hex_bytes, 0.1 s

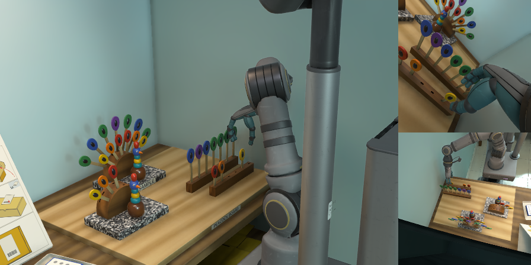R 110 580 1485, 0 100 0, -80 0 59, 45, tips 13 10 105, 18 68 106, 4 68 105. Base. Camera 717, -1 35 94, 100 2 0

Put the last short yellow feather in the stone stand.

7FD801858800800800B2580082C8008007D58008007D57F5800800800
